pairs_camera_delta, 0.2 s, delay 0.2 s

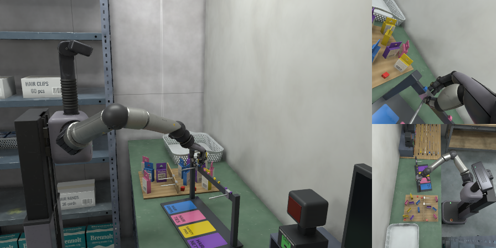R 51 177 1353, 1 96 27, 92 -12 37, 9, tips 12 29 105, 20 50 105, 5 50 106, -8 36 47. Base. Camera 721, 1 -97 -26

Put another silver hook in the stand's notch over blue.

position x=-13 y=-35 z=+10 rotation rx=+0.0 ry=+0.5 rz=+0.1 grip=+7 thumb thumb_x=+0 thumb_y=-4 thumb_z=+0 index index_x=+0 index_y=+4 index_z=+0 middle middle_x=+0 middle_y=+4 middle_z=+0 ring ring_x=+0 ring_y=+0 ring_z=+1
